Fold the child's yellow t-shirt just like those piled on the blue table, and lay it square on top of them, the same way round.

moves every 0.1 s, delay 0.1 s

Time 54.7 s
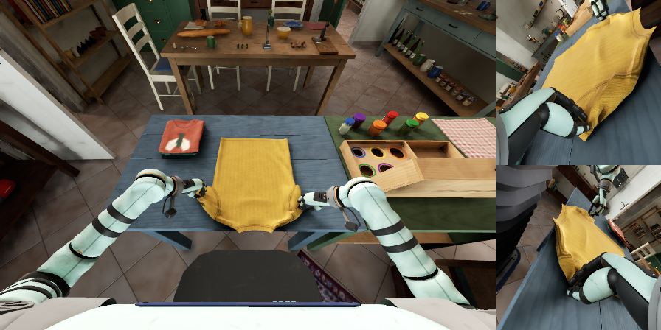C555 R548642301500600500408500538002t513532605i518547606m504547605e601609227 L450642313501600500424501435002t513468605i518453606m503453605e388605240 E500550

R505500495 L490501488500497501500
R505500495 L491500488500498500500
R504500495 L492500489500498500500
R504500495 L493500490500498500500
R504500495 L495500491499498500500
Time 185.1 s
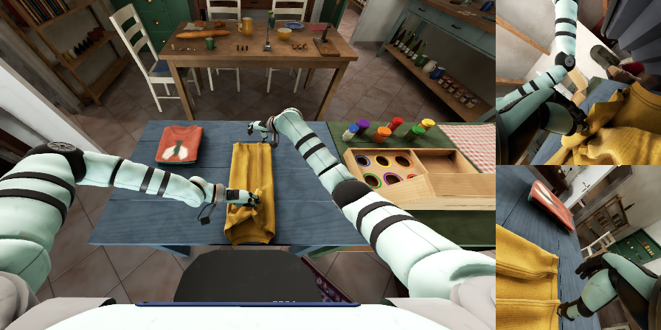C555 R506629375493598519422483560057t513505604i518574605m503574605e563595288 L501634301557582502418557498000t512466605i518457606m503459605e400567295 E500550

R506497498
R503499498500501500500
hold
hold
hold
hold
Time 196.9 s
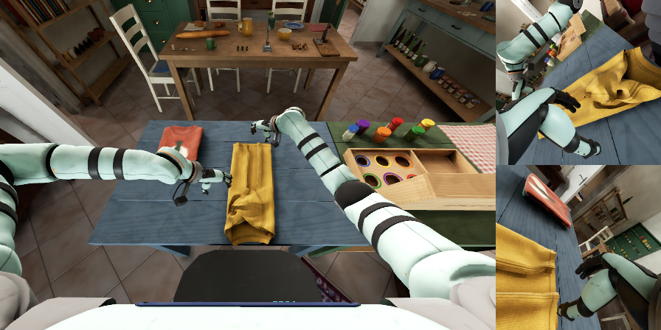C555 R509628376495598519425484564057t513505604i518574605m503574605e565596288 L470625312499600500408499461064t512499604i517423605m504422605e384555285 E500550

R503499498497502500500 L504499513501495500500t500488500i500512500m500511500
R504499498497502499500t500506500i500495500m500495500 L505500517501494500500t500497500i500502500m500502500
R505499497497503499500t500505500i500495500m500495500 L505500520502492500500t501488500i500507500m500503500
R505499497496504499500t500505500i500497500m500498500 L506499522502491500500t500498500i500503500m500502500
R505499497496504499500t501517498i500489499m500494499 L507499524502491499500t500496500i500505500m500505500
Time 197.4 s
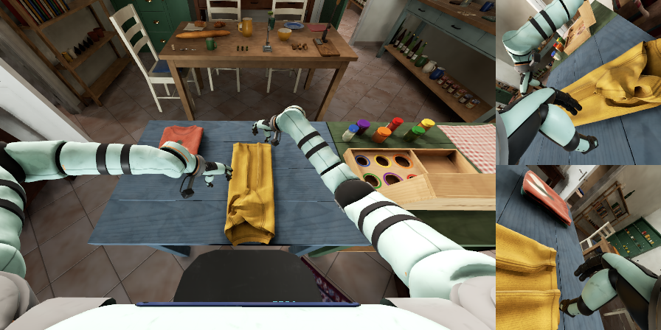C555 R511628375497599513427489568043t513512604i518567605m503568605e565595289 L472625322499600502413500450046t513488604i517432605m504429605e387557288 E500550

R505499497497505499500t500503500i500497500m500498500 L507499527502490499500m500505500
R505500497497506500500t500497500i500501500 L507499529502489500500t501486498i500509499m500504499
R505500496497506500500 L508499530502488500500t500499500i501500500m500502500
R505500496498506500500 L509500531502488499500t500502500i500498500
R506501496499508500500 L510501535502487499500
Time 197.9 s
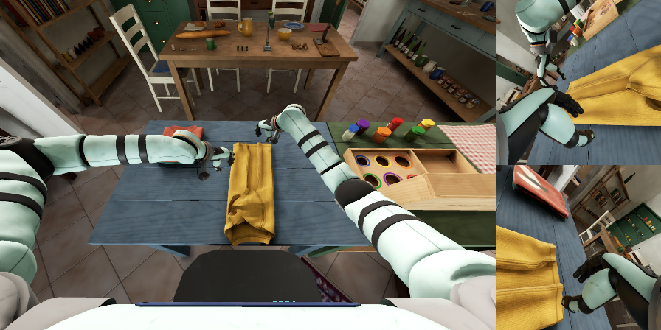C555 R513629374499600507435494576037t513515604i518565605m503565605e565595288 L475625339500600504425503434033t513482604i518437605m504435605e395561293 E500550

R507501496500509500500 L511502538502485500500
R507502495500510500500 L512503539502484500500
R506503495500512501500 L513505540502485499500
R505503495500511501500 L513507537502486499500
R505503495500509501500 L511507531502488500500
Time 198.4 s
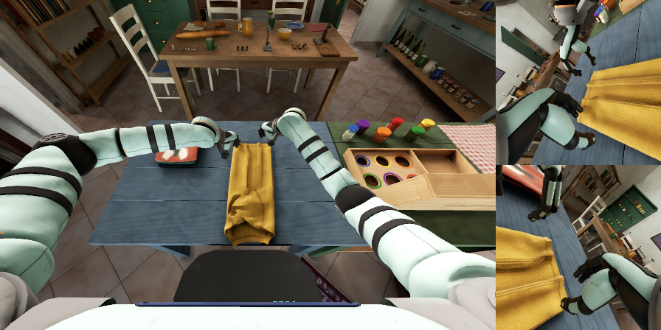C555 R515630373500600507449494586039t513514604i518565605m503565605e565598285 L480627359500600505444505417039t513486604i517434605m504435605e407565299 E500550

R504503496500507501500 L508507521502491500500
R502505496500505500500 L507508512501494500500
R501505496 L505509506501497500500
R501505497501501500500 L504509503
R501506497 L503509501501499500500
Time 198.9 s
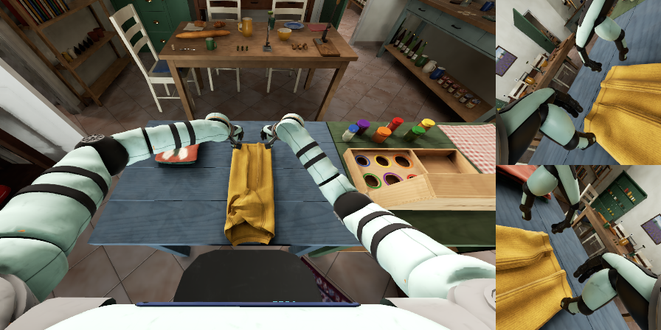C555 R517633372500600507459494591039t513514604i518565605m503565605e565601282 L485632371500600507457506410039t513486604i517434605m504435605e419570302 E500550

R501506497 L502508500
R501506498 L501507499
R501505498 L502506498
R501502498500501500500 L501504498
hold
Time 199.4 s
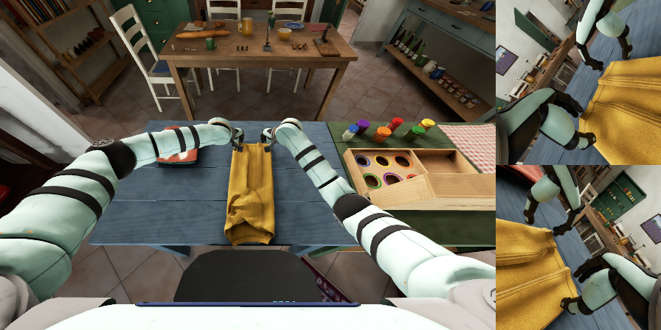C555 R517637371500600507460493591039t513514604i518565605m503565605e564602282 L485637372500600507458507410039t513486604i517434605m504435605e421572301 E500550

L501499497
hold
hold
R501499498
hold
L500498498
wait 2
L501499497
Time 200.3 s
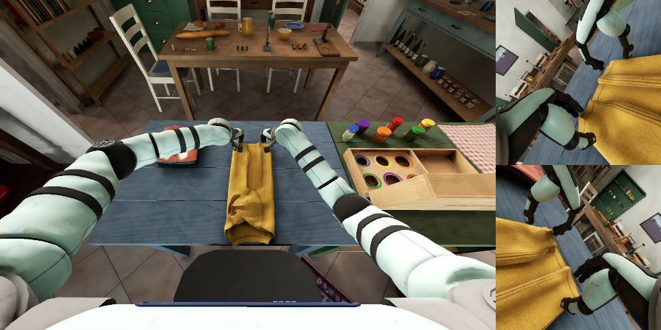C555 R517637371500600507461493592039t513514604i518565605m503565605e564602282 L485637372500600507458507410039t513486604i517434605m504435605e421573301 E500550

hold
R501500498 L501500497
R501501498499500501500 L501502497499500500500
R501503498 L501503497
R501504498499500500500 L501504497499500500500
R501505498498500500500 L501505496498500500500
R501505498 L501505496
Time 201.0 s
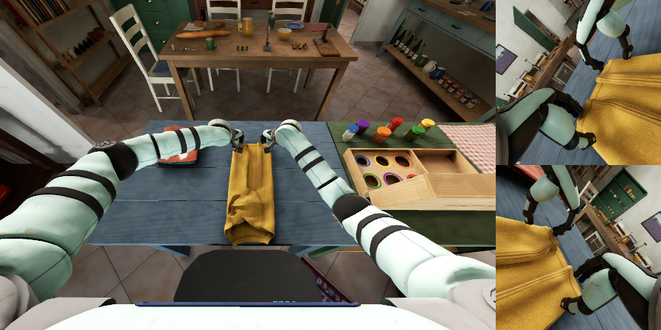C555 R517639371500600505461495592039t513514604i518565605m503565605e564602282 L485639372500600506458505409039t513486604i517434605m504435605e422573301 E500550

R501504497499500500500 L501505496499500500500
R501503497499500500500 L501504497499500500500
R501502498 L502502497499500500500
hold
hold
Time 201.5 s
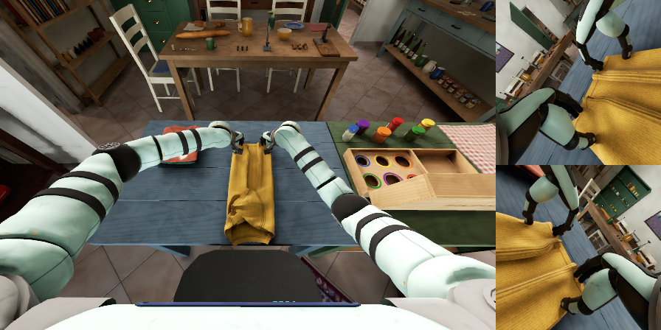C555 R517642371500600504461497592039t513514604i518565605m503565605e563602282 L485642371501600503458503409039t513486604i517434605m504435605e423574301 E500550

hold
R501499498 L500500497
R501500498 L500501497
R501501498 L501502498i501500501
R501501498 L501502498
L501502497
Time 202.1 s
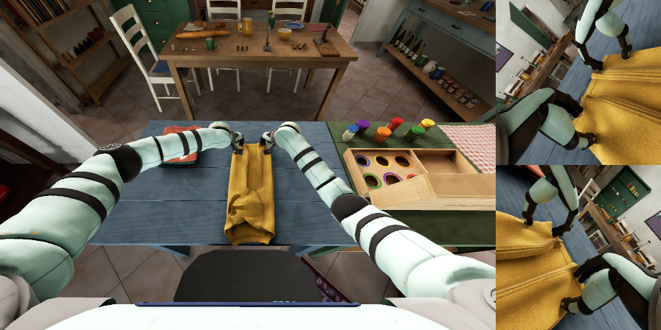C555 R517642371500600504461496592039t513514604i518565605m503565605e563602282 L485643371501600504458503409039t513486604i518435605m504435605e423575301 E500550

R501500498 L501502497
R501501499
R501502499 Li500500499
Lt500501501
hold
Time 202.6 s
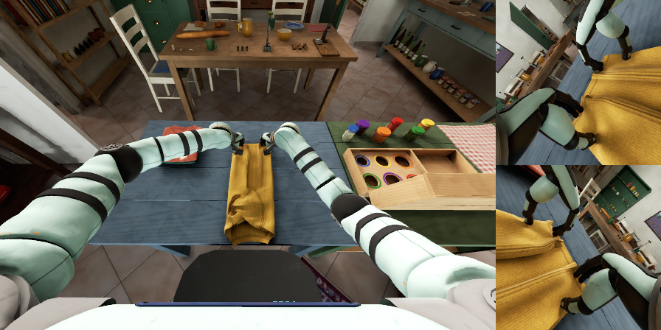C555 R517643371500600504461497592039t513514604i518565605m503565605e563602282 L485643372501600504458504409039t513486604i518435605m504435605e423575301 E500550

Li499500500
Rt499499501m500501500
hold
R501501498t499505500i500495500m500495500 L500502497t500495500i500504501m500505500
R502502497 L499502496
R502502496t500505500m500495500 L499502495t500495500i501505500m500505500
R503502496t500505500i500495500m500495500 Lt500495500i500507500m500505500
R503502497m500495500 L499503496t500495500i500507500m500505500
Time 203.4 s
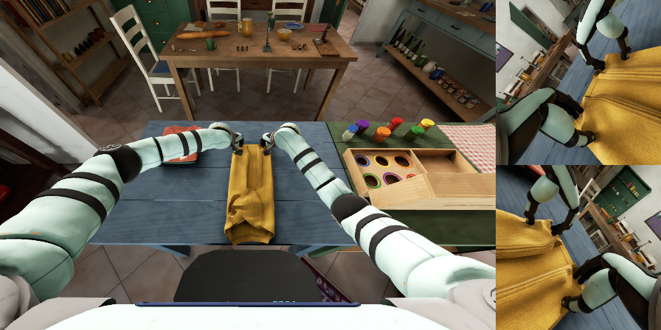C555 R517643371500600504461496592031t513517605i518561605m503561605e563603282 L485643371501600504458503409031t512483605i518438606m504440605e422575301 E500550

R503502497t500505500i500495500m500495500 L499503495t500494500i500507500m500505500
R503503496t500505500i500495500m500495500 L499502495t500494500i500508500m500505500
R503503496t500505500i500495500m500495500 L499502495t500494500i500508500m500505500
R503502496t500505500i500495500m500495500 L499503496t500494500i500509499m500505500
Rt500505500i500495500m500494500 L499503496t500493500i500510499m500506500
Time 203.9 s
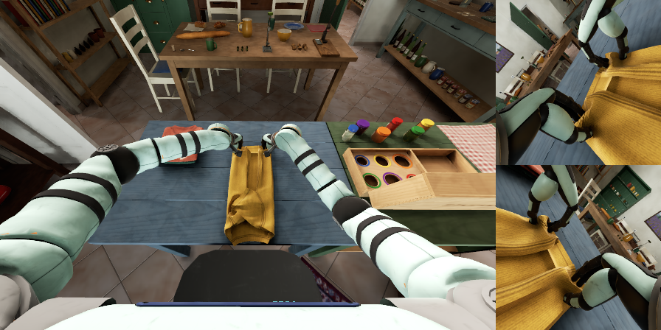C555 R517643369500600504461496592018t513523605i518554605m504554606e564604281 L484643370501600504458504409017t512476605i518446607m504447606e421575301 E500550

R503503496t500505500i500494500m500494500 L499503495t500493500i500510499m500506500
R503503496t500506500i500494500m500494500 L499503495t500492499i500509499m500506500
R503503496t500506500i500493500m500494500 L499503495t500492499i499504499m500506500
R503503496t500506499i500493499m500493499 L499504495t500491499m500507499
Rt500507500i500492499m500493499 L499504495t500497499m500508499
